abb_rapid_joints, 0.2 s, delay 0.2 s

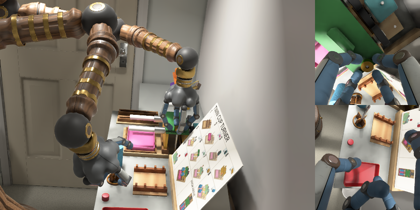R joints -14 103 110 115 -81 -99 -70, 593 -416 173, 29 50 -82, 86 -50 0, 45, tips 0 -32 179, 109 0 179, 0 32 179, 26 0 113. L joints 9 84 -87 60 -97 89 56, 824 -26 141, 0 0 -100, 100 9 0, 38, tips 0 28 179, 27 -1 179, 0 -30 179, -28 0 180. Torso joints 356. Base. Camera 645 -1269 826, 6 90 -43, 100 -3 9
T_ROB_R: MoveAbsJ [-14.0,103.0,110.2,114.9,-80.8,-99.3,-69.5], vmax, fine, tool0;
T_ROB_R: g_MoveTo 44.7;
T_ROB_R: Set_thumb [0.0,-32.0,179.1];
T_ROB_R: Set_index [109.5,0.0,179.0];
T_ROB_R: Set_middle [-0.1,32.2,178.8];
T_ROB_R: Set_ring [25.7,0.0,113.2];
T_ROB_L: MoveAbsJ [9.0,83.7,-86.8,60.1,-97.4,89.5,56.1], vmax, fine, tool0;
T_ROB_L: g_MoveTo 38.5;
T_ROB_L: Set_thumb [0.0,28.3,179.1];
T_ROB_L: Set_index [27.4,-1.0,178.6];
T_ROB_L: Set_middle [0.5,-29.8,179.1];
T_ROB_L: Set_ring [-28.4,-0.1,179.5];
Set_torso [355.7];
Set_base [0.0,0.0,0.0];

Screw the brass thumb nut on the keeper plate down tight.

T_ROB_R: g_MoveTo 45.2;
T_ROB_R: Set_index [109.4,0.0,179.0];
T_ROB_R: Set_middle [-0.1,32.3,178.7];
T_ROB_R: Set_ring [25.6,0.0,113.1];
T_ROB_L: MoveAbsJ [9.2,83.5,-86.8,60.3,-97.4,89.3,55.9], vmax, fine, tool0;
T_ROB_L: g_MoveTo 9.1;
T_ROB_L: Set_thumb [0.0,14.5,176.2];
T_ROB_L: Set_index [11.5,0.3,174.5];
T_ROB_L: Set_middle [0.5,-13.6,174.8];
T_ROB_L: Set_ring [-12.3,0.2,174.5];
Set_base [0.2,0.1,0.0];
